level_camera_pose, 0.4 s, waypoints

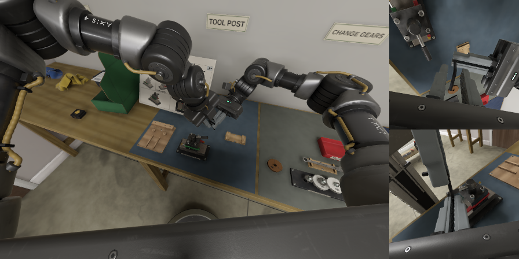R 77 403 348, -64 42 -64, -67 10 74, 4. L 59 361 327, 38 90 22, 64 -42 64, 22. Base. Head -4 51. Camera 559, 0 78 62, 100 0 0
R519601337436542436433510574004 L515590332538590522564458564022 B500500500 E500500

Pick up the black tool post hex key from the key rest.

R519601337436543436433509574000 L515590331538590521564458564003
